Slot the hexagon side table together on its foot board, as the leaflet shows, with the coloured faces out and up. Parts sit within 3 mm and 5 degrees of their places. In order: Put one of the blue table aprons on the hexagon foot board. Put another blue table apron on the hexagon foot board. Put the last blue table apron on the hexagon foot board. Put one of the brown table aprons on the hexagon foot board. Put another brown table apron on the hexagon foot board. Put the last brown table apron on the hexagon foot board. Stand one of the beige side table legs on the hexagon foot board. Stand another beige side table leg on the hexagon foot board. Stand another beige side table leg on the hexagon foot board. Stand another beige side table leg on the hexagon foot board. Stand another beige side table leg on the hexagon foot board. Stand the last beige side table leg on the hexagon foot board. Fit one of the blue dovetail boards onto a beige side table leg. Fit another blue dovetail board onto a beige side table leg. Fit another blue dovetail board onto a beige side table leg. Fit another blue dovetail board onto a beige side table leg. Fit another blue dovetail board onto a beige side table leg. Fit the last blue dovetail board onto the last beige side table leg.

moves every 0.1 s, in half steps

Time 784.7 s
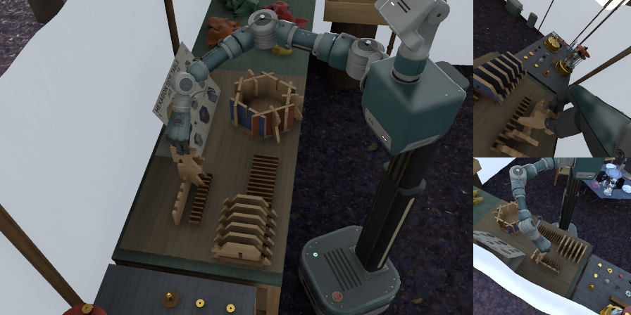C552 R449776482499600501480501402007t515536624i524558625m506558625r490541557l478541552e516711549

R557440588500544500500
R564472599499562498500
R565496596499572498500r499501499
R560500585499576498500
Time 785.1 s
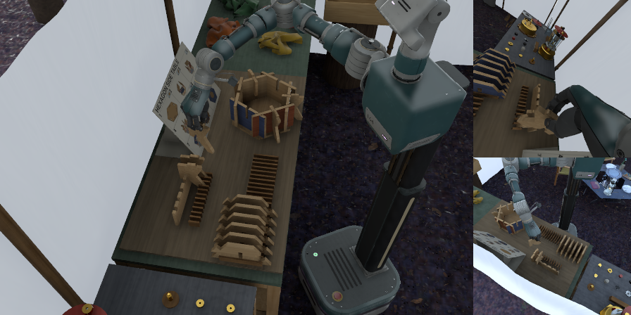C552 R461771502500600501441501419007t515536624i524558625m506558625r490542556l478542551e534706569

R556500578498576501500
R553498575498576501500
R553500575500576500500
R551500575499578498500
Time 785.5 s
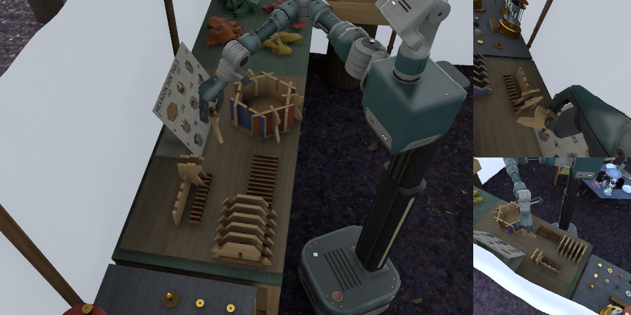C552 R471771518500600501409500460007t515536624i524558625m506558625r490542556l478542551e553709581

R549500576499578498500
R550500578500578500500
R552500579500576500500e562516516
R553502583500576500500e559520513
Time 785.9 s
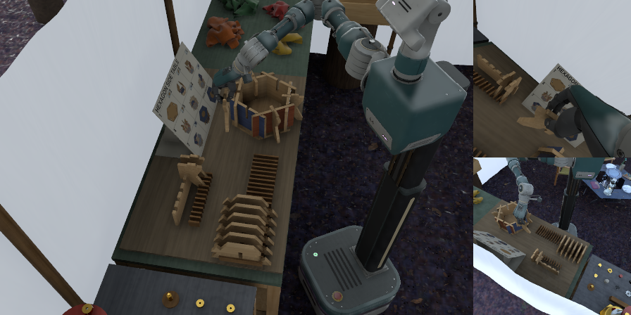C552 R481771534500600500401500512007t515536624i524558625m506558625r490542556l478542551e566711586

R557502588500576500500
R560508592500574500500
R559532590501566498500
R553556581501552498500
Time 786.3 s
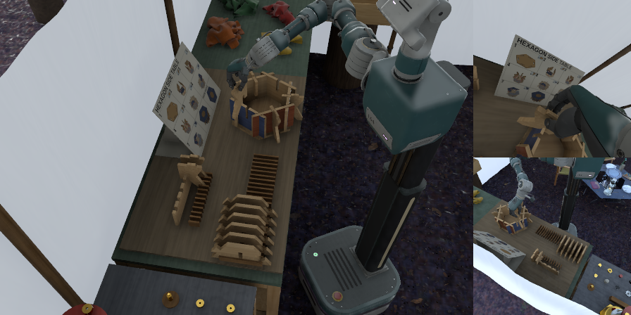C552 R492775552500600500418500557007t515536624i524558625m506558625r490542556l478542551e578714588

R535570553501530498500
R516568523e504504501
R505548503
R501528498
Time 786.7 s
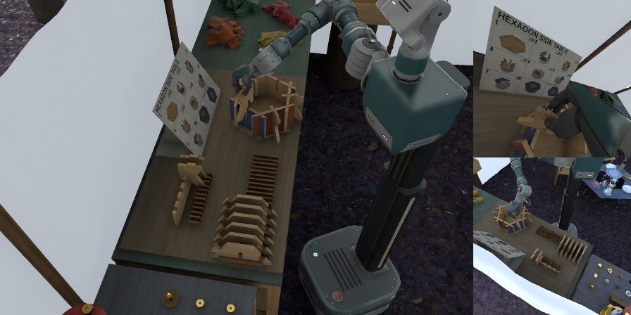C552 R495787558500600500423500563007t515536624i524558625m506558625r490542556l478542551e580714588

R501510498500500500500
hold
hold
hold
R501500498t503515495i498491497r500501500
